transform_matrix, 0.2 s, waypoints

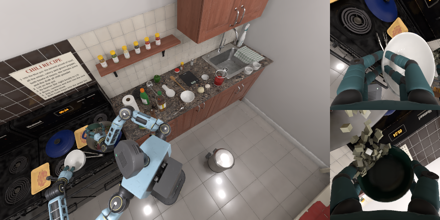R 598 -20 243, 95 -30 -5, 28 80 53, 104, tips 20 -59 131, 19 61 131, -19 57 132, -19 -55 132. L 542 293 214, 61 -36 -71, 9 -86 50, 0, tips 19 6 129, 19 -9 130, -19 -10 130, -19 4 130. Base. Camera -169 46 1186, 31 -43 -85, -87 -49 -7
right matrix: 0.116 0.277 0.954 0.598 0.519 0.802 -0.296 -0.020 -0.847 0.529 -0.050 0.243; gripper: 0.104; thumb: 0.020 -0.059 0.131; index: 0.019 0.061 0.131; middle: -0.019 0.057 0.132; ring: -0.019 -0.055 0.132
left matrix: 0.789 0.086 0.608 0.542 0.367 -0.859 -0.356 0.293 0.492 0.504 -0.710 0.214; gripper: 0.000; thumb: 0.019 0.006 0.129; index: 0.019 -0.009 0.130; middle: -0.019 -0.010 0.130; ring: -0.019 0.004 0.130
base: 0.000 0.000 0.000

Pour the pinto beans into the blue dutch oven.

right matrix: 0.147 0.232 0.961 0.594 0.492 0.826 -0.275 -0.018 -0.858 0.513 0.007 0.243; gripper: 0.089; thumb: 0.019 -0.026 0.133; index: 0.019 0.008 0.128; middle: -0.019 0.007 0.128; ring: -0.019 -0.007 0.127
left matrix: 0.789 0.085 0.609 0.542 0.371 -0.856 -0.361 0.293 0.491 0.510 -0.706 0.215; thumb: 0.019 -0.018 0.114; index: 0.018 0.029 0.099; middle: -0.020 0.021 0.109; ring: -0.020 -0.024 0.112
